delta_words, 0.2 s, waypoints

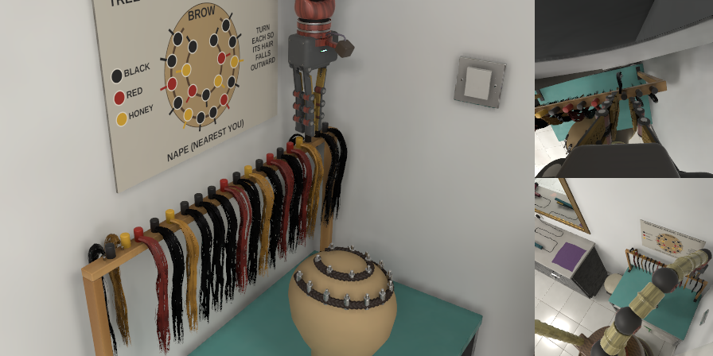R 86 449 1140, 0 100 0, 73 0 69, 20. Base. Camera 1543, 0 45 89, 100 0 0

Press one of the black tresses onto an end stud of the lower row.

R down 6
